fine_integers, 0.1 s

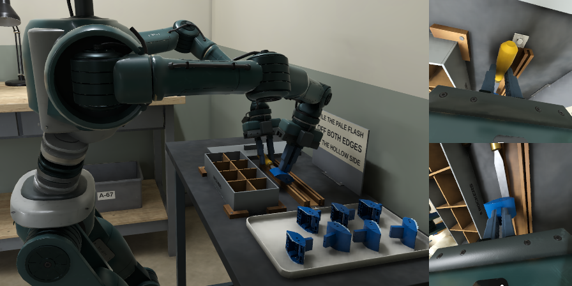R 514 -17 63, -32 7 -94, 95 0 -32, 7. L 519 118 33, 5 -38 -93, 100 -2 6, 18. Base. Camera 42 -955 451, 27 92 -30, 96 -28 1
51359,-1715,6266,-20223,-20071,2595,705,51873,11773,3339,20216,19548,-3309,1834,0,0,0

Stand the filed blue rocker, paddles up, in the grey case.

51280,-1908,7270,-20068,-20427,2632,0,51880,11771,2847,20249,19599,-3290,0,11,-7,-2
